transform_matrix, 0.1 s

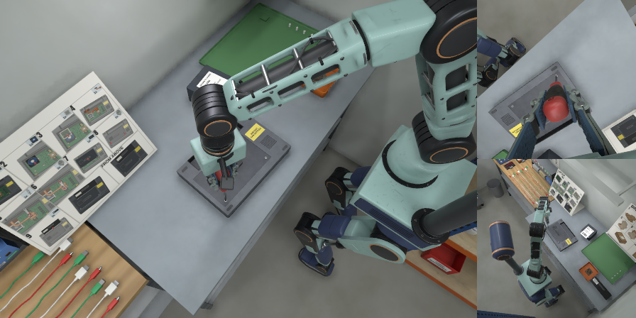R 385 365 191, -1 -1 -100, 41 91 -1, 31. Base. Camera 177 574 884, 27 -36 -89, -79 -61 0
matrix: -0.914 0.406 -0.005 0.385 0.406 0.914 -0.005 0.365 0.003 -0.007 -1.000 0.191; gripper: 0.031
base: 0.000 0.000 0.000

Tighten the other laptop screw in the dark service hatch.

matrix: -0.602 0.798 0.004 0.384 0.798 0.602 -0.006 0.365 -0.008 0.000 -1.000 0.190; gripper: 0.022
